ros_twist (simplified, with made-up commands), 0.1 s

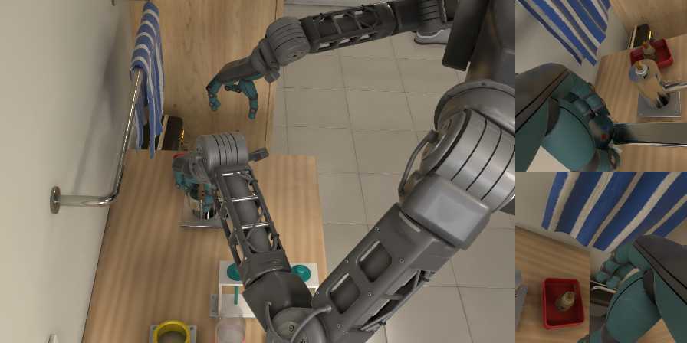R 543 -180 218, 0 0 -100, 100 6 0, 70, tips 15 4 125, 24 89 125, 6 89 125, -10 40 66. L 492 86 206, -1 0 -100, -84 55 1, 36, tips 15 -20 124, 24 -70 125, 7 -71 125, -10 -43 56. Base. Camera 60 919 1155, 26 -68 -68, -91 -40 5

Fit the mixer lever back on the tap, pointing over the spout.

right_twist: {linear: {x: -0.021, y: -0.205, z: 0.026}, angular: {x: 0.03, y: 0.01, z: 0.44}}
right_gripper: {position: 0.070}
right_thumb: {thumb_x: 0.000, thumb_y: 0.000, thumb_z: 0.000}
right_index: {index_x: 0.000, index_y: 0.000, index_z: 0.000}
right_middle: {middle_x: 0.000, middle_y: 0.000, middle_z: 0.000}
right_ring: {ring_x: 0.000, ring_y: 0.000, ring_z: 0.000}
left_twist: {linear: {x: 0.088, y: -0.206, z: -0.003}, angular: {x: 0.03, y: -0.07, z: -0.08}}
left_gripper: {position: 0.020}
left_thumb: {thumb_x: 0.000, thumb_y: 0.000, thumb_z: 0.000}
left_index: {index_x: 0.000, index_y: 0.000, index_z: 0.000}
left_middle: {middle_x: 0.000, middle_y: 0.000, middle_z: 0.000}
left_ring: {ring_x: 0.000, ring_y: 0.000, ring_z: 0.000}
cmd_vel: {linear: {x: 0.000, y: 0.000}, angular: {z: 0.00}}
